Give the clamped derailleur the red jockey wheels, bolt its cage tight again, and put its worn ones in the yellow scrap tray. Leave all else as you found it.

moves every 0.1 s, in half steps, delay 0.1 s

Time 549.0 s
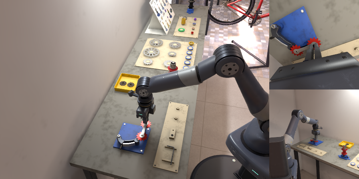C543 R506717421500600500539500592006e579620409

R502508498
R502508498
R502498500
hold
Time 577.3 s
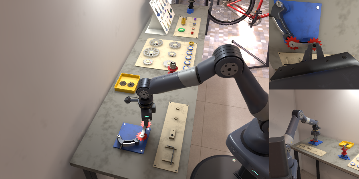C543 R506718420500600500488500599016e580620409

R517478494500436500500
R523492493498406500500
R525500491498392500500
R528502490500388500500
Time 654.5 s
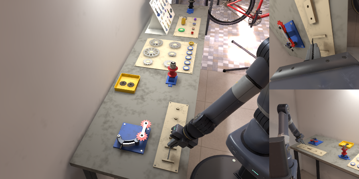C543 R532722389450585514582552475003e609603392

hold
hold
R500506502
R500512502
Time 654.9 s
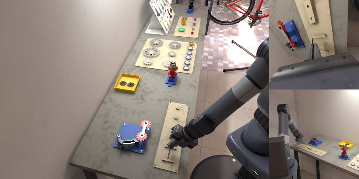C543 R532722389450585515582552475003e608603392

R502514502
R502510500
R504508501499500496500
R508508499497500492500
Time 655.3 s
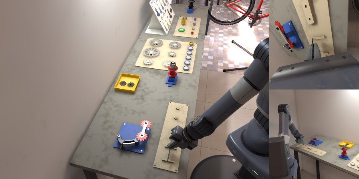C543 R532725389451586514582551475003e606604391

R510508499498500488500
R510508497498502488500
R512512498496502487500
R512516498494500485500
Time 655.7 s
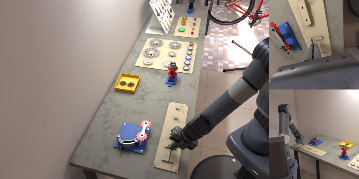C543 R534726389458590513586544474003e605604391

R510516499494500485500
R506516501496500485500
R504516501496500485500
R504516501496500487500
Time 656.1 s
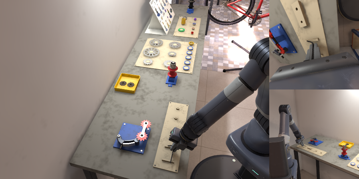C543 R536729388468594510590533472003e602605392

R504512499495500489500
R504508499497500492500
R502506500499500494500
hold
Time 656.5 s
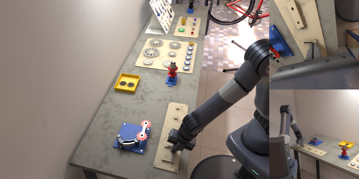C543 R537731388475596508592527472003e600607392

hold
hold
hold
R500502500500500498510
R500502500498500498508
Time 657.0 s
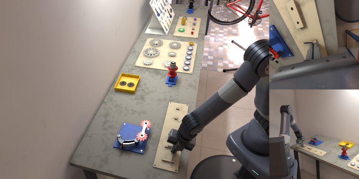C543 R537732388476597508592526472013e599607392

R500500502498500500500
hold
R502496500
R502494500
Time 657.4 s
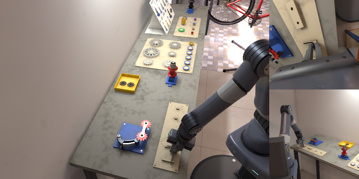C543 R537731388475597507592526472011e599607392

R506482499
R510464497
R518442498499500504540
R528426500496498512540
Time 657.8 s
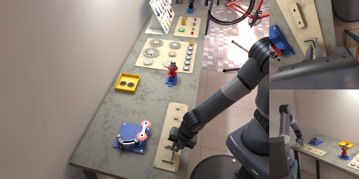C543 R539724388474596507592527472014e607603393

R536418503492498517540
R542416506489498521540
R540420505489498523540
R536428505491498521540
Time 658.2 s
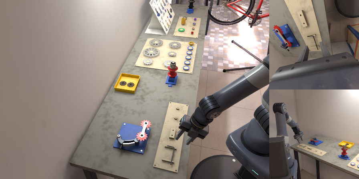C543 R548705389458591499587540471054e633597398

R530440504492498517540
R524454501492498513540
R514470502495500507540
R506488501499500504533
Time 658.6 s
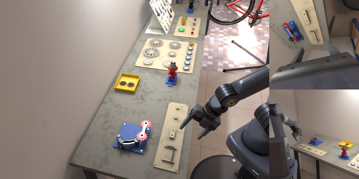C543 R553696389451587495584546469090e650598400

hold
hold
R498500502
hold
